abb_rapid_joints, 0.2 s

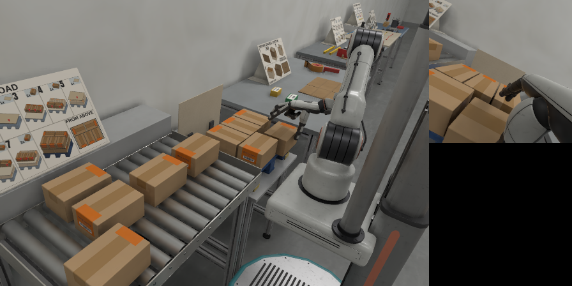R joints 78 39 104 -87 -78 76, 385 -442 116, 36 22 -91, 93 1 37, 136, tips 21 -12 176, 34 146 178, 9 145 178, -14 58 90, -31 56 81. Torso joints 505. Base. Camera -65 935 816, 45 -73 -51, -82 -56 9
MoveAbsJ [77.9,39.2,103.9,-87.1,-78.3,76.5], vmax, fine, tool0;
g_MoveTo 136.3;
Set_thumb [21.2,-12.4,176.0];
Set_index [33.8,146.4,177.8];
Set_middle [8.9,145.3,177.9];
Set_ring [-13.8,57.8,90.1];
Set_little [-30.7,56.3,81.3];
Set_torso [505.0];
Set_base [0.0,0.0,0.0];

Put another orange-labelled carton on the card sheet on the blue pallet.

MoveAbsJ [77.1,40.6,102.9,-83.7,-80.6,76.0], vmax, fine, tool0;
g_MoveTo 135.5;
Set_thumb [21.5,-11.9,176.1];
Set_index [33.8,145.3,177.9];
Set_middle [8.9,145.1,178.0];
Set_ring [-13.7,57.7,92.3];
Set_little [-30.4,55.9,84.1];
